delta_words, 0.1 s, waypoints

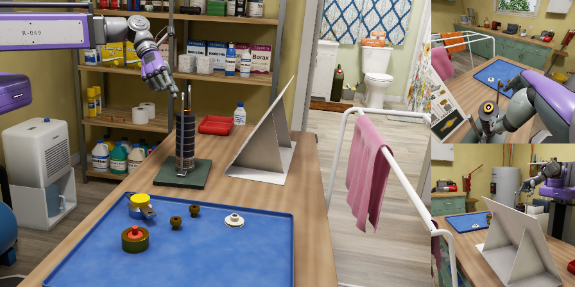R -108 243 1086, 53 85 2, 4 0 -100, 38, tips 15 8 122, 15 87 122, 7 37 87, -9 31 78, -19 32 71. Base. Camera 503, 2 34 94, 100 -5 0

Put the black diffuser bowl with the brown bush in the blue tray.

R right 3 down 18 tipaway 0 close 1t500500500i500500500m500500500r500500499l501500500 B500499500
